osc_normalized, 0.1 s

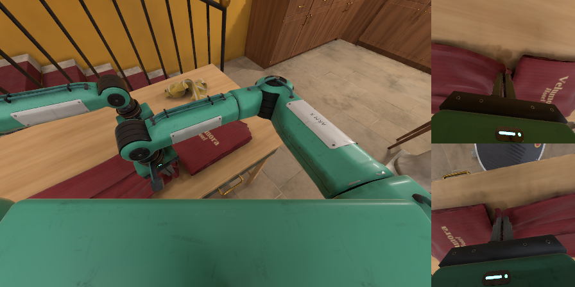R 311 162 911, 5 -9 -100, -57 82 -10, 4. L 474 270 912, 5 -8 -100, 56 -82 10, 4. Base. Head 0 57. Camera 124 3 1383, 54 0 -84, 0 -100 0

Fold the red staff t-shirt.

[0.011, -0.009, 0.091, -0.023, -0.024, 0.001, 0.95, 0.012, 0.000, 0.090, -0.024, -0.022, 0.002, 0.97, 0.000, 0.000, 0.000, 0.000, 0.000]
